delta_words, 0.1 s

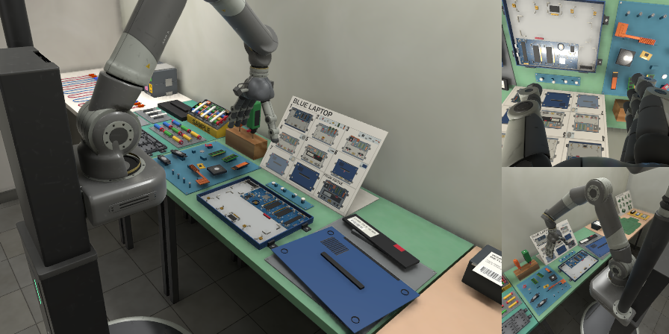R 40 517 1242, -1 100 -6, -67 4 74, 152, tips 0 -92 176, 30 90 178, 0 90 178, -30 90 178. Base. Camera 737, 2 47 88, 100 -5 0

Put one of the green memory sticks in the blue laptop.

R left 33 up 1 away 21 tipaway 0
